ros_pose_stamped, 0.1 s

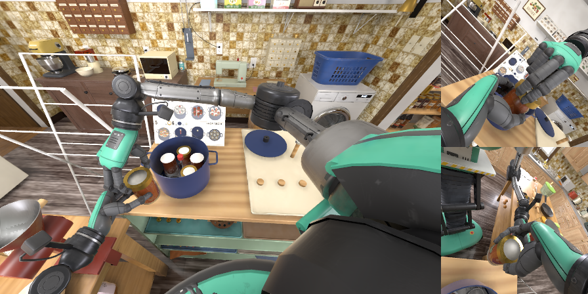R 394 25 268, 2 -2 -100, -59 81 -3, 61, tips 14 8 124, 23 84 125, 6 83 125, -10 43 56, -22 42 51. L 392 25 221, 13 -98 -13, -99 -13 -1, 56, tips 15 -12 124, 21 -83 126, 4 -84 126, -13 -84 122, -28 -80 109. Base. Head -32 42. Camera 77 -44 599, 62 -39 -68, -52 -85 1
right_pose: {position: {x: 0.3945, y: 0.0248, z: 0.2684}, orientation: {x: -0.311, y: 0.950, z: -0.014, w: 0.008}}
right_gripper: {position: 0.0609}
right_thumb: {thumb_x: 0.0142, thumb_y: 0.0078, thumb_z: 0.1243}
right_index: {index_x: 0.0234, index_y: 0.0841, index_z: 0.1254}
right_middle: {middle_x: 0.0064, middle_y: 0.0832, middle_z: 0.1253}
right_ring: {ring_x: -0.0102, ring_y: 0.0430, ring_z: 0.0562}
right_little: {little_x: -0.0219, little_y: 0.0417, little_z: 0.0509}
left_pose: {position: {x: 0.3922, y: 0.0248, z: 0.2215}, orientation: {x: 0.563, y: -0.498, z: 0.498, w: 0.432}}
left_gripper: {position: 0.0562}
left_thumb: {thumb_x: 0.0154, thumb_y: -0.0123, thumb_z: 0.1244}
left_index: {index_x: 0.0208, index_y: -0.0830, index_z: 0.1257}
left_middle: {middle_x: 0.0042, middle_y: -0.0839, middle_z: 0.1255}
left_ring: {ring_x: -0.0126, ring_y: -0.0844, ring_z: 0.1217}
left_little: {little_x: -0.0279, little_y: -0.0800, little_z: 0.1090}
base: {forward: 0.0000, left: 0.0000, turn_left: 0.000}
head: {pan: -0.550, tilt: 0.739}

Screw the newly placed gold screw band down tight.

right_pose: {position: {x: 0.3955, y: 0.0243, z: 0.2701}, orientation: {x: -0.067, y: 0.998, z: -0.010, w: 0.011}}
right_gripper: {position: 0.0458}
right_thumb: {thumb_x: 0.0177, thumb_y: 0.0432, thumb_z: 0.1174}
right_index: {index_x: 0.0216, index_y: 0.0655, index_z: 0.1232}
right_middle: {middle_x: 0.0062, middle_y: 0.0667, middle_z: 0.1217}
right_ring: {ring_x: -0.0106, ring_y: 0.0425, ring_z: 0.0560}
right_little: {little_x: -0.0214, little_y: 0.0413, little_z: 0.0512}
left_pose: {position: {x: 0.3922, y: 0.0254, z: 0.2218}, orientation: {x: 0.564, y: -0.497, z: 0.498, w: 0.432}}
left_gripper: {position: 0.0412}
left_thumb: {thumb_x: 0.0185, thumb_y: -0.0565, thumb_z: 0.1103}
left_index: {index_x: 0.0201, index_y: -0.0587, index_z: 0.1217}
left_middle: {middle_x: 0.0047, middle_y: -0.0687, middle_z: 0.1225}
left_ring: {ring_x: -0.0121, ring_y: -0.0775, ring_z: 0.1211}
left_little: {little_x: -0.0269, little_y: -0.0771, little_z: 0.1090}
